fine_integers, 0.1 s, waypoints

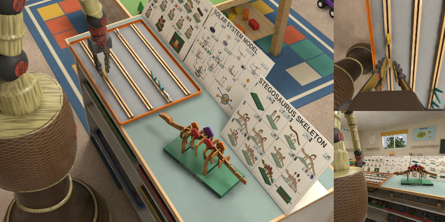R 309 342 53, 0 0 -100, 92 40 0, 20. Camera 462 -1217 1466, 5 67 -74, 100 -9 -1
30874,34248,5314,-17221,-26264,79,1997

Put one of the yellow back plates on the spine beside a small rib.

30857,34267,4677,-17217,-26271,45,1998
